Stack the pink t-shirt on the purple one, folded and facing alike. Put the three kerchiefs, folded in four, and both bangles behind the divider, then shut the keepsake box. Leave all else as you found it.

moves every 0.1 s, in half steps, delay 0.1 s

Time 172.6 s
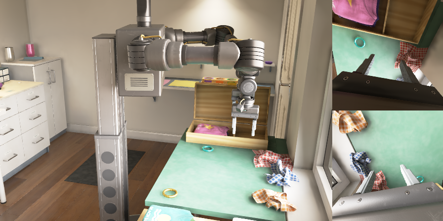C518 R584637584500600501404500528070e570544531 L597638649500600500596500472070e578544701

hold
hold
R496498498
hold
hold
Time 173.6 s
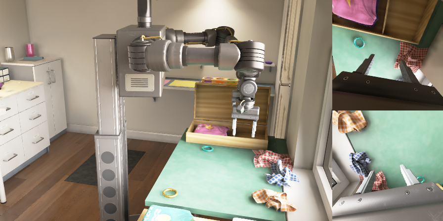C518 R585640585500600500404500528070e570546531 L597640650500600500596500472070e578546701

R502550500e500548500 L502550500e500548498
R500546500e500544500 L502546500e500544500
R498538500e500540500 L500538500e500540502
R500522500e500526498 L498520500e500526504
R500506500
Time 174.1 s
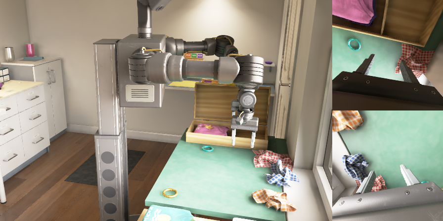C518 R585652585500600500404500528070e571558531 L598652649500600500596500472070e578558701

L500500500
hold
hold
hold
R504504502500500500462 L502502500500498500462
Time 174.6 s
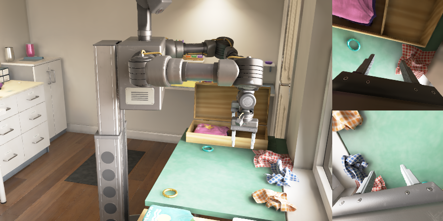C518 R585653585500600500404500528070e570559531 L597653649500600500596500472070e578559701

R509506509500498500500 L506506499
R522514519500496500500 L518514500500494500500
R535522530502494500500 L528524499500490500500
R546530538502492500500 L536530500500486500500
R550534540500490498500 L540532499500484500500
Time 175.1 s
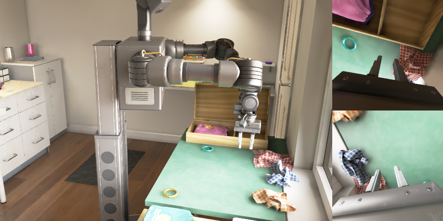C518 R590656589500600501403499525032e571561535 L602656649500600500597500478032e579561700

R551534542500490498500 L541532497500484500500
R549532542502490498500 L541532497500484500500
R549534542502492498500 L538532498500484498500
R551534542502492498500 L540532499500484498500
R548534540502492498500 L538534498500486500500
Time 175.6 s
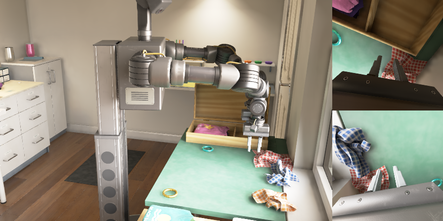C518 R603665600500600502402500517032e573568551 L612665649500600500600500492032e579568693

R544534535502492498500 L534536498500488500500
R531538526500494498500 L524538499500490498500
R518540514500496498500 L514538498
R507540507 L506538499
R502534502 L502534498
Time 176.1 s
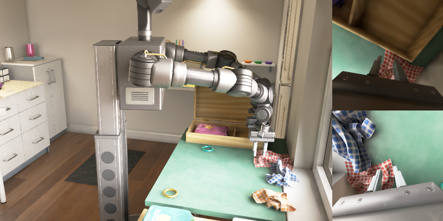C518 R611675607500600503401500512032e572576566 L619674648500600500600500500032e579575685

R498526500 L500526500
R500514500 L500514500
hold
hold
hold
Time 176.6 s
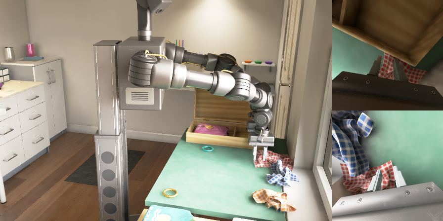C518 R611679607501600503401500512032e570580568 L619679648500600500600500500032e578579683

R500506498500500500494 L500506500500500500496
R498512498 L500512500
R498520500 L500522500
R498524500 L502526500500498500500
R498528500 L502528498
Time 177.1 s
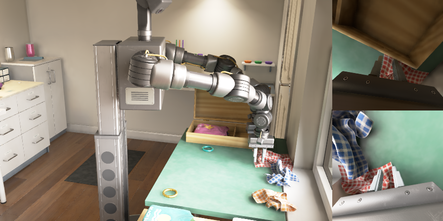C518 R611683607501600503401500512026e570583570 L619683648500600500600500500028e578582682

R498528498 L502528498
R498524500 L502524498
R498516500 L502516500
R498508500 L500508500
R498506500
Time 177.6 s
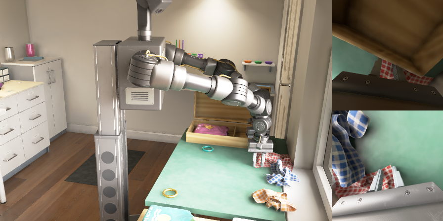C518 R611687607501600503401501512026e569586571 L619687648500600500600500501028e577586679

hold
hold
R498506500500500502497 L498504500500500500497
hold
hold
R498506500500500500497 L500504500500500502497
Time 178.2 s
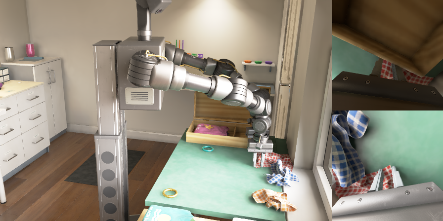C518 R611687607501600503401501512023e569586571 L619687648500600500600500501025e577586679

hold
R498506500500500502497 L500504500500500500497
hold
R498506500500500502497 L500504500500500500497
hold
